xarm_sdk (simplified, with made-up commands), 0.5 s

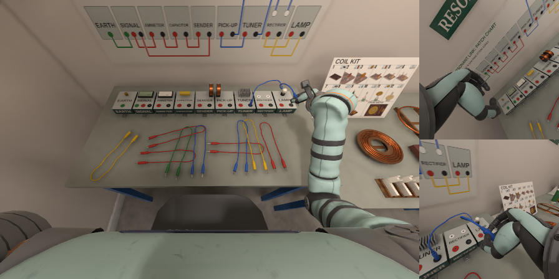R 520 -328 186, 56 36 -75, 56 -83 2, 0, tips 14 30 89, 16 47 91, 5 37 54. L 471 302 488, 0 0 -100, -100 0 0, 11, tips 14 -22 91, 14 -56 92, 5 -37 62. Base. Head 0 55. Camera 105 1 578, 50 0 -86, 0 -100 0
right.set_servo_cartesian([520.3, -328.0, 185.5, 178.2, -41.6, 35.4])
right.set_gripper_position(0)
right.move_thumb(14.2, 30.4, 88.9)
right.move_index(15.8, 47.0, 90.8)
right.move_middle(5.1, 37.0, 53.6)
left.set_servo_cartesian([471.2, 302.4, 488.4, -179.9, -0.1, -90.0])
left.set_gripper_position(121)
left.move_thumb(14.3, -22.3, 90.6)
left.move_index(14.3, -56.1, 91.7)
left.move_middle(5.0, -36.5, 62.1)
base.move(0.0, 0.0, 0.0)
head.move(0.0, 55.1)

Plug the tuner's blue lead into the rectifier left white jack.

right.set_servo_cartesian([625.1, -284.7, 166.6, 177.5, -61.1, 34.4])
right.set_gripper_position(3)
right.move_thumb(17.8, 49.2, 77.9)
right.move_index(19.7, 29.8, 78.3)
right.move_middle(5.1, 37.0, 54.2)
left.set_servo_cartesian([471.3, 302.4, 488.3, -179.9, -0.1, -90.0])
left.set_gripper_position(122)
left.move_thumb(14.7, -22.0, 90.6)
left.move_index(14.4, -56.9, 91.4)
left.move_middle(5.8, -36.6, 62.3)
base.move(0.1, 0.1, 0.0)
head.move(0.0, 55.0)
